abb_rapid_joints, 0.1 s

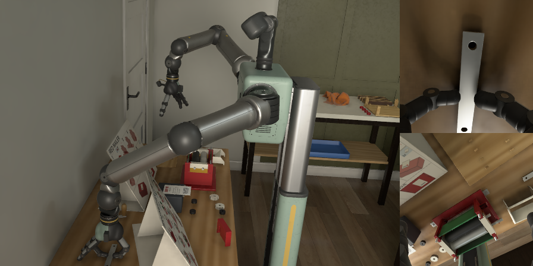R joints 137 55 -127 124 -79 22 -88, 437 -302 308, 0 0 -100, -49 -87 0, 126, tips 0 -82 142, 23 104 128, 0 80 144, -23 102 130. L joints 85 47 -123 68 -54 10 115, 565 444 1, 1 0 -100, -100 0 -1, 14, tips 0 18 128, 23 -98 134, 0 -14 129, -23 -98 133. Torso joints 813. Base. Camera 272 1596 909, 1 -94 -35, -100 -3 6
T_ROB_R: MoveAbsJ [136.5,55.4,-127.1,123.7,-79.0,21.9,-88.5], vmax, fine, tool0;
T_ROB_R: g_MoveTo 126.1;
T_ROB_R: Set_thumb [0.0,-82.1,142.2];
T_ROB_R: Set_index [23.0,103.7,128.2];
T_ROB_R: Set_middle [0.0,80.4,143.6];
T_ROB_R: Set_ring [-23.0,101.6,130.1];
T_ROB_L: MoveAbsJ [85.0,47.4,-122.9,67.6,-53.8,9.9,114.7], vmax, fine, tool0;
T_ROB_L: g_MoveTo 13.7;
T_ROB_L: Set_thumb [0.0,17.5,127.7];
T_ROB_L: Set_index [23.0,-97.5,133.6];
T_ROB_L: Set_middle [0.0,-13.9,128.7];
T_ROB_L: Set_ring [-23.0,-98.1,133.1];
Set_torso [812.6];
Set_base [0.0,0.0,0.0];

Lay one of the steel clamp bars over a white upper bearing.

T_ROB_R: Set_thumb [0.0,-82.2,142.1];
T_ROB_R: Set_index [23.0,103.2,128.6];
T_ROB_R: Set_middle [0.0,80.0,144.1];
T_ROB_R: Set_ring [-23.0,104.5,127.0];
T_ROB_L: MoveAbsJ [84.8,47.1,-123.0,67.1,-54.0,10.3,114.6], vmax, fine, tool0;
T_ROB_L: g_MoveTo 0.0;
T_ROB_L: Set_thumb [0.0,11.0,125.0];
T_ROB_L: Set_index [23.0,-91.5,138.6];
T_ROB_L: Set_middle [0.0,-4.8,125.6];
T_ROB_L: Set_ring [-23.0,-92.8,137.4];
Set_base [-0.1,-0.1,0.0];
